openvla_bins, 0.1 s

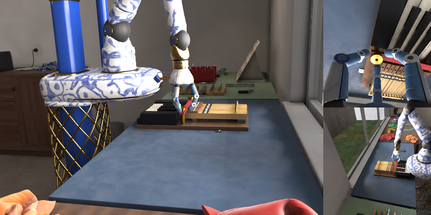R 79 -1 1255, 5 97 23, 47 -23 85, 39, tips 0 -28 147, 24 14 146, -24 14 146. Base. Camera 1137, -5 -97 -23

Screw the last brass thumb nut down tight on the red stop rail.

128 128 128 126 85 118 70 128 128 128 128 128 128 129 128 128 128 128 128
